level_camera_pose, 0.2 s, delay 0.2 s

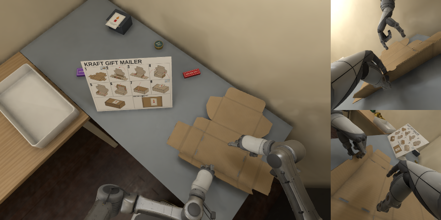R 334 921 149, 0 100 0, -86 0 51, 60, tips 10 -1 134, 16 104 135, 7 47 80, -11 44 71. L 184 979 62, 19 89 41, -38 46 -81, 0, tips 18 -43 122, 21 -57 122, 7 -49 68, -11 -47 60. Base. Camera 1026, -1 93 35, 100 2 0
R584730287500600500414500551060t500500500i500500500m500500500r500500500 L546745266519589541462546419000t500500500i500500500m500500500r500500500 B500500500

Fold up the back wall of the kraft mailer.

R584730287500600500414500551061 L545746263524582552465557426000t500501500i500499500m500500501
